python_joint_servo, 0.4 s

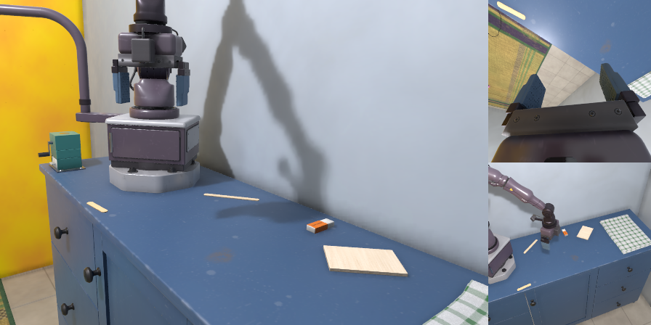R joints -18 14 1 115 0 51 19, 333 111 1052, 0 0 -100, 0 100 0, 94. Camera 962 332 1098, -97 -9 -23, -10 99 4
arm.servo_j([-0.311, 0.243, 0.011, 2.000, -0.003, 0.898, 0.324])
arm.gripper.move(0.094)

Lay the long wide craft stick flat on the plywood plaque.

arm.servo_j([-0.340, 0.236, 0.033, 2.055, -0.032, 0.858, 0.306])
arm.gripper.move(0.048)
